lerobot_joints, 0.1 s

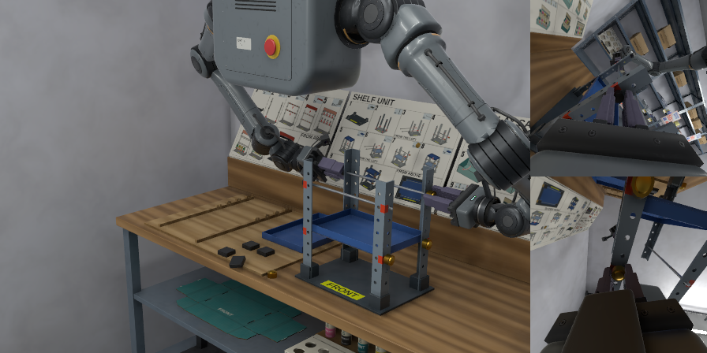R joints -9 53 -23 93 -67 52 150, 263 -200 248, -4 100 0, -92 -3 -39, 24. L joints 41 60 -110 107 16 43 -100, 254 84 247, 4 -100 0, -69 -2 72, 18. Torso joints 680. Base. Camera -996 -1154 754, 60 75 -28, 78 -63 -1
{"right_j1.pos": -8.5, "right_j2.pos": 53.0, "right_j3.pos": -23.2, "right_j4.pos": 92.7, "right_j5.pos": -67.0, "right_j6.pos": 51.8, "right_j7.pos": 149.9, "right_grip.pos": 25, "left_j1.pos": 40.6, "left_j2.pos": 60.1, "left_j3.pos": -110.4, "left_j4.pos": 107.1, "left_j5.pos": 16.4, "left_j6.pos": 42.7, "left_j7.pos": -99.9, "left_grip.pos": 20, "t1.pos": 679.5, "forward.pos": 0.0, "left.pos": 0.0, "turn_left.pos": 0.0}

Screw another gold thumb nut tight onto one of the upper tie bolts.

{"right_j1.pos": -7.9, "right_j2.pos": 53.0, "right_j3.pos": -23.7, "right_j4.pos": 92.6, "right_j5.pos": -67.4, "right_j6.pos": 51.8, "right_j7.pos": 149.7, "right_grip.pos": 41, "left_j1.pos": 40.6, "left_j2.pos": 59.8, "left_j3.pos": -110.4, "left_j4.pos": 107.0, "left_j5.pos": 16.3, "left_j6.pos": 42.7, "left_j7.pos": -100.2, "left_grip.pos": 0, "t1.pos": 679.5, "forward.pos": -0.1, "left.pos": 0.0, "turn_left.pos": 0.0}
